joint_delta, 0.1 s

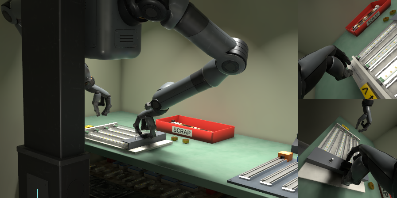R joints 48 39 -98 104 24 -24 29, 379 65 902, 1 6 -100, 23 97 6, 18, tips 17 21 108, 26 68 109, 6 44 69, -13 41 62. L joints 9 91 -65 111 -12 -15 96, 425 364 947, 0 -1 -100, -98 18 0, 16, tips 17 -30 124, 25 -63 125, 6 -63 124, -13 -40 67. Torso joints 856. Base. Camera -890 -1035 1331, 75 64 -16, 65 -76 2

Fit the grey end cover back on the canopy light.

R500503501505499498501504t501497499i500501500m500500505r500500503 L500500500500500500500501t500500499i500500500m500500500r500500500
